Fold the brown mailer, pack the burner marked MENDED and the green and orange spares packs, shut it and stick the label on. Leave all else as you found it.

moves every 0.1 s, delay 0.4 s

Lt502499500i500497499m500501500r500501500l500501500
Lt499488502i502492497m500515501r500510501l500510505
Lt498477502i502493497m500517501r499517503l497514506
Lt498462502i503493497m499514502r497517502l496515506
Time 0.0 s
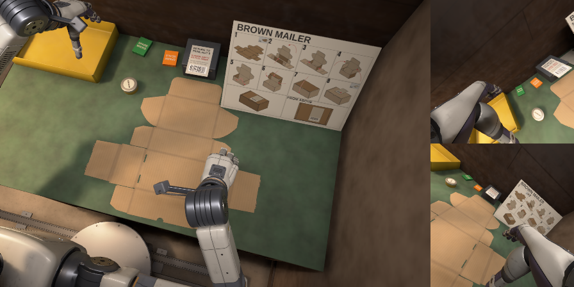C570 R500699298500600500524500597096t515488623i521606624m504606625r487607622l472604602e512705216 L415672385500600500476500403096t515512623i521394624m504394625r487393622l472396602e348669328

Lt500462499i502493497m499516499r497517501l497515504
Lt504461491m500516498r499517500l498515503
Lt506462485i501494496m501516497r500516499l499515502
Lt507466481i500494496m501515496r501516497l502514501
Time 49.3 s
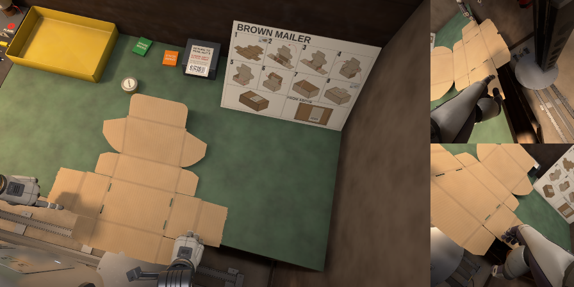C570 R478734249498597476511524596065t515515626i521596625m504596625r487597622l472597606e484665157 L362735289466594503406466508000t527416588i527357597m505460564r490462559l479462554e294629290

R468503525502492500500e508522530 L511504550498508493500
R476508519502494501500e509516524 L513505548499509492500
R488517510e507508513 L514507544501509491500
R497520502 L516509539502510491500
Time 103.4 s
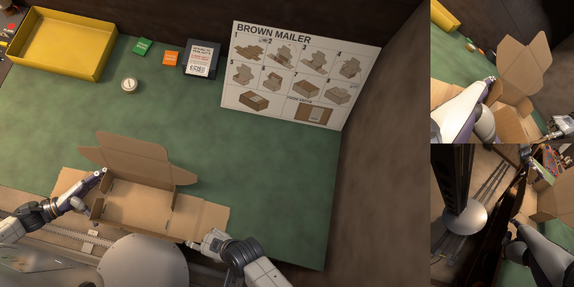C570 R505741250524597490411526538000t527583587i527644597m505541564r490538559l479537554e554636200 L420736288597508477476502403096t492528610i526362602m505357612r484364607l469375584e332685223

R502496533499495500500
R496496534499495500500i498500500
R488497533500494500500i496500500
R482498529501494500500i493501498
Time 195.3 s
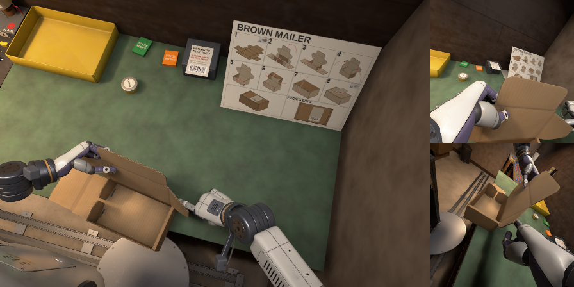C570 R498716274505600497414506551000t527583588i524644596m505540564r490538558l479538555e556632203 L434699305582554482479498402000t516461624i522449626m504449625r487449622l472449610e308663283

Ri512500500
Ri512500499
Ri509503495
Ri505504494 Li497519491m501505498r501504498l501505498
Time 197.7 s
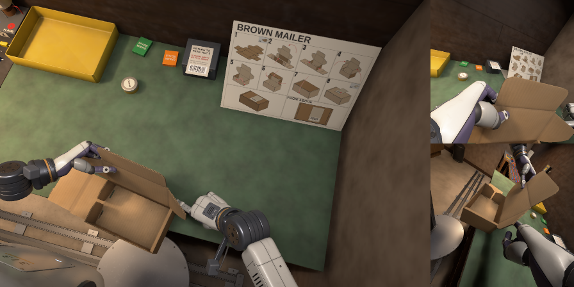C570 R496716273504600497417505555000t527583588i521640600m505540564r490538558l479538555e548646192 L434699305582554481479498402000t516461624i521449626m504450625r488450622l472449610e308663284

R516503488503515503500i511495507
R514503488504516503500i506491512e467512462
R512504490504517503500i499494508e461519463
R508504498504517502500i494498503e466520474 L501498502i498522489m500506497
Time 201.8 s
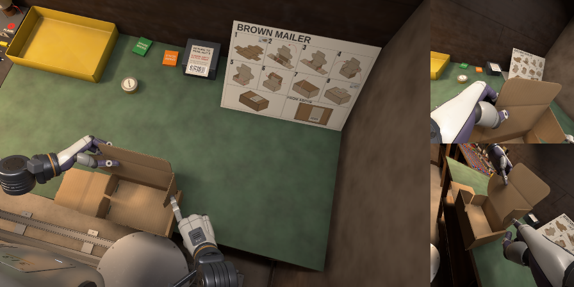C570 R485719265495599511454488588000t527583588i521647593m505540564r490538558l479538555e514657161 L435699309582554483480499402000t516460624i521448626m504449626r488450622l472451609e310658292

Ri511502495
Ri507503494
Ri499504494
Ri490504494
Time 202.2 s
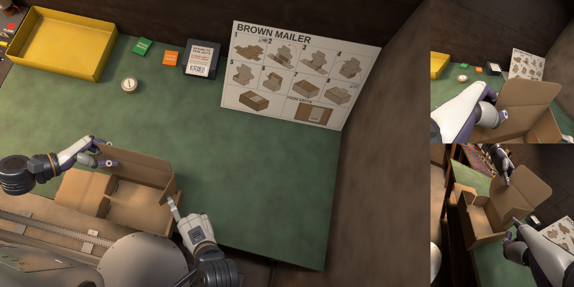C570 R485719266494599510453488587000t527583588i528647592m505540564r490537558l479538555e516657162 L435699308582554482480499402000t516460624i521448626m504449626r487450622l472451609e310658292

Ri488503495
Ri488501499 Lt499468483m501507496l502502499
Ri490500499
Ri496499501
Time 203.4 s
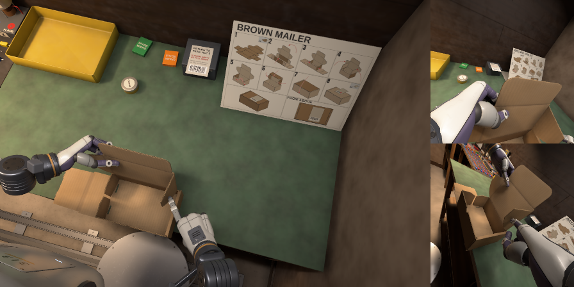C570 R484719266494599511453488587000t527583588i526642599m505540564r490537558l479538555e516657162 L435699308582554482480499402000t516460624i521448626m504449625r487450622l473451609e310658292

R489501514499502500500i490511488
R493501514500503500500i489511488
R495501513i489510487
R497501513500502500500i490506492
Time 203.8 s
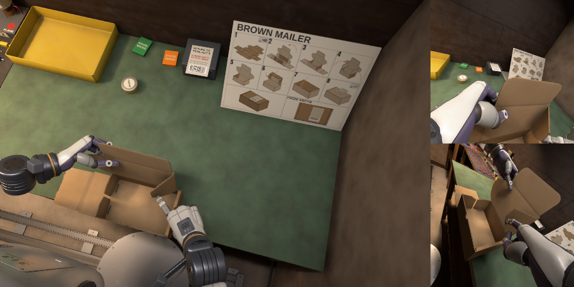C570 R477719271494599510451489586000t527583588i535636604m505540564r490537558l479538555e512666167 L435699309582554482480499402000t516460624i521448626m504449625r487450622l473451609e310658292

R498501512500502500500i495501499
Ri503496506 Lt498469484i498524488m501507497r500502499
Ri511493510
Ri512496506
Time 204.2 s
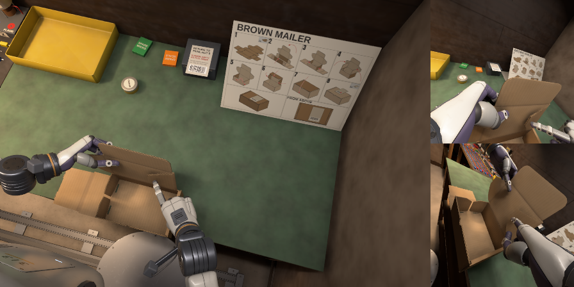C570 R474719276495599509453489588000t527583588i523648591m505540564r490537558l479538555e506673172 L435699308582554482480499402000t516460624i521448626m504449625r488450622l472451609e310658292

Ri512500499
Ri510503494 Li497524489m500505498r500501500
Ri504504494
R501501501i494505494
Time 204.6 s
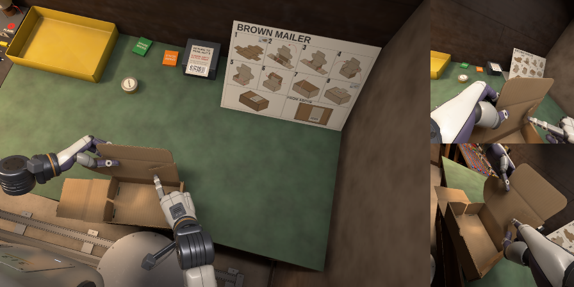C570 R473719279495599510455489588000t527583588i524645595m505540564r490537558l479538555e505676174 L435699309583554483480499402000t516460624i521447626m505449625r488452621l473452608e310658292

Ri489505494
R501501500i488505494
R501501500i488504493
Ri489504493
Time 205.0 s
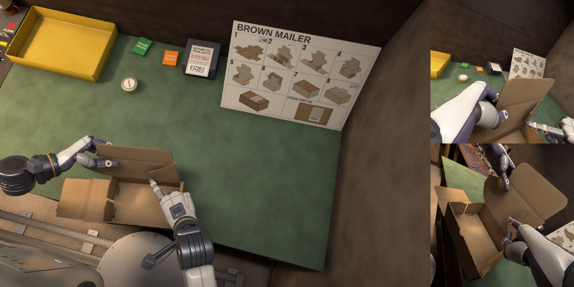C570 R473720279495599509455489589000t527583588i536644596m505540564r490537558l479538555e505676174 L435699308583554483481499402000t516460624i522447626m505449625r488452621l473452608e310658292

Ri495504493
Ri502504494
R501500502500501500500i508501498 L501506499
Ri512499501 L501507499
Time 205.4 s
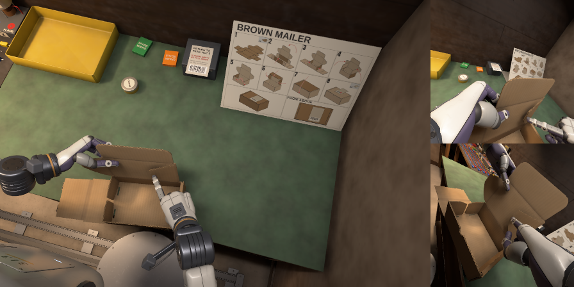C570 R473720279495599509455489588000t527583588i524648591m505540564r490537558l479538555e505676174 L435699308583554483481498402000t516460624i522448626m505449625r488452621l473452608e310658292

R500500503i512497504
R501500504i511498502
R501500506i504499500 L501507499
R501500507i495500500
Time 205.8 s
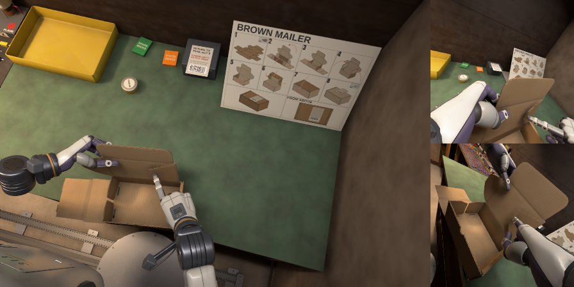C570 R473720279495599509455489588000t527583588i524650587m505540564r490537558l479538555e505676174 L435699309583554483481499402000t516460624i522448626m505449625r488452621l473452608e310658292

Ri488498503
Ri487494508
R507500495499499500500i487491511
R515499485499498500500i487492509e514483487
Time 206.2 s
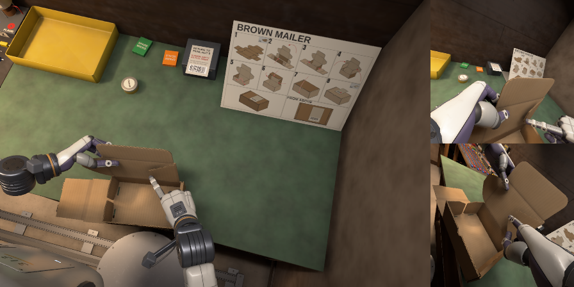C570 R473720280495599510455489589000t527583588i537646592m505540564r490537558l479538555e505677175 L435699309583554483480499402000t517460624i522448626m505449625r488452621l473452608e310658292

R522498481499496500500i488495505 L501505499499501501500
R527498482500494500500i493501499 L501503498500502501500
R530498488500492500500i502507493 L501502499500503501500
R532499493499492500500i509508492 L501500500500504501500e501492508
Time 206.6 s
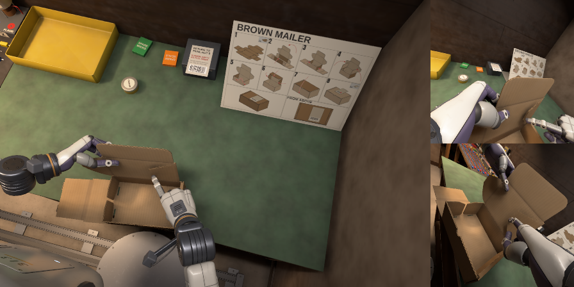C570 R474719280495599510453489588000t527583588i527641599m505540564r490537558l479538555e507676176 L435699309583553483480499402000t517460624i522447626m505449625r488452621l473452608e310658292

R532500493499492500500i509505495 L501499501500504501500e501491510
R530502489500492500500 L501498501e501491509
R528502484500493500500e522466497 L500498500500502500500
R527502481500494500500e514470495
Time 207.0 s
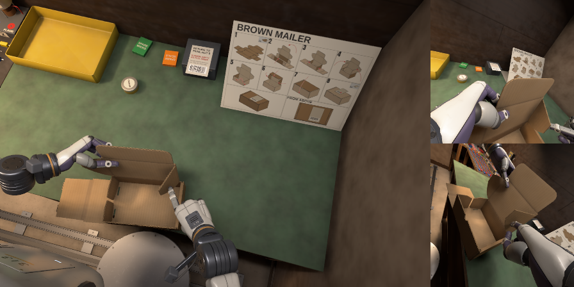C570 R485719273494599509446489583000t527583588i517639601m505540564r490537558l479538555e521663171 L435699308582554481478498402000t516460624i522448626m505449625r488452621l473452608e309658293

R517501486500496500500
R507501495 L500499500
R501501500
hold
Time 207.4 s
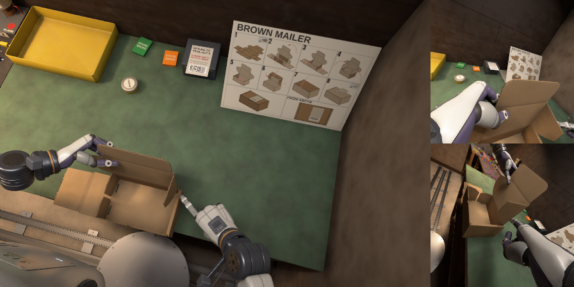C570 R498719269493599508437489577000t527583588i526644596m505540564r490537558l479538555e534648172 L435698308581554478475498403000t516461624i522449626m505449626r487451622l472452608e310654296

hold
Lt497468484m500506497l502501500
R499500499
R499500499
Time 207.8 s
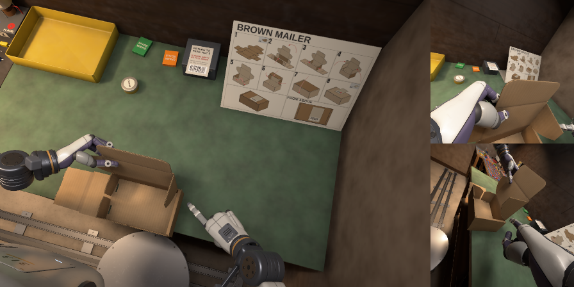C570 R502719266492599508434489575000t527583588i526644596m505540564r490537558l479538555e536644171 L435698308581554477474498403000t515461624i522449626m505449626r487451622l472452608e310654296

R499500499
hold
hold
Rt494474525i497470523m500502529r500499528l502497520
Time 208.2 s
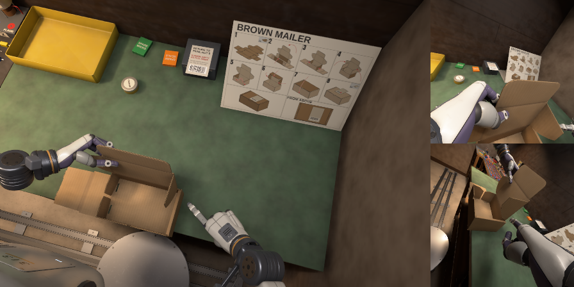C570 R502719265493599508434489575000t527583588i526644596m505540564r490537558l479538555e536644171 L435698308581554477474498403000t515461624i521449626m505449626r487451622l473452609e310654296

Rt488423537i495458528m499540559r498533560l499509545
Rt489411531i495467522m499562556r495569559l494548551
Rt493431512r498568534l492569528 Lt498467483i497522489l500501500
Rt498466498r500541505l496553504
Rt500488497m500514499r501513498l498525493
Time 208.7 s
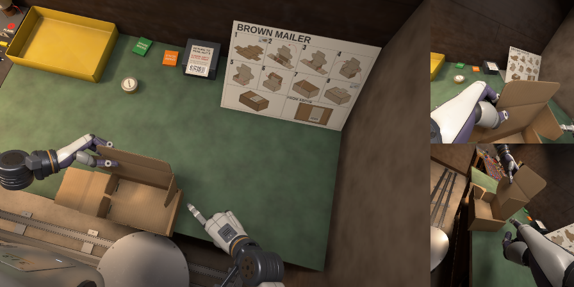C570 R502719265493599508434489575000t526580593i526639602m505538570r490535563l480536558e536644171 L435698308581554477474498403000t515461624i521449626m505449626r487451622l473452609e310654296

Rl500509496
hold
hold
L500501500t498479491i498514494m500503498r500501500
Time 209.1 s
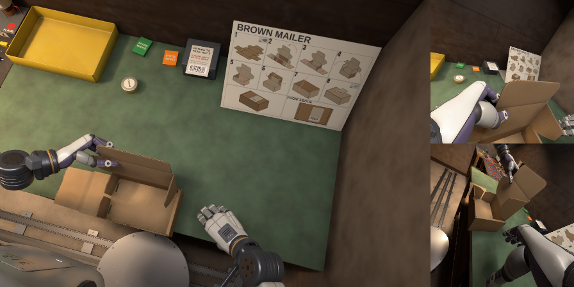C570 R502719265493599508434489575095t515493624i521606624m504598626r487602623l472595606e536644171 L435698308581554477474498403000t515461624i521449626m505449626r487451622l473452609e310654296

L500502500t500496499i500502499m500501500r500501500l500501500e501498503
L500502500t500502500i500498500m500498500r500498500l500498500e502497505
L499501500t500504500i501496500m500496500r500495500e501496504
L496499501t499507499i500490499m500491500r500489500l500490500
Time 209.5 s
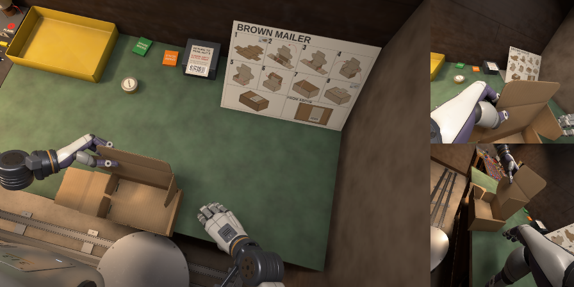C570 R502719265493599508434489575096t515488623i521606624m504606625r487606622l472604602e536644171 L435698308581554477474498403000t515461624i521449626m505449626r487451622l473452609e310654296

L491495503t499520499i500480499m500479500r500479501l499475501
L483490505t500529500i500472500m500476500r500470500l499467501
L477486506t500523500i500476500m500475499r500476500l501476501e479481488
L474488507500500498500l500484499
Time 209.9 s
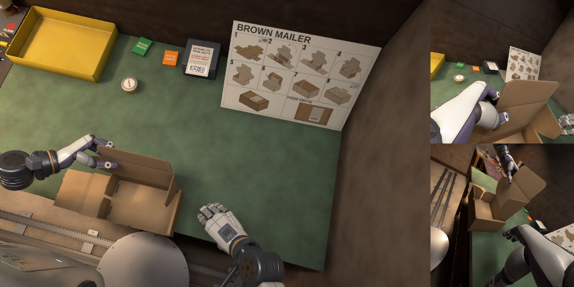C570 R502719265493599508434489575096t515488623i521606624m504606625r487606622l472604602e536644171 L435699308581554477474498403003t516464625i521445626m504446626r487447622l473451609e310653298

L474493505499500497500r500494499l501492498
L477502503499499495500t500501500
L482509501499499494500
L485513499498499493500l500499500
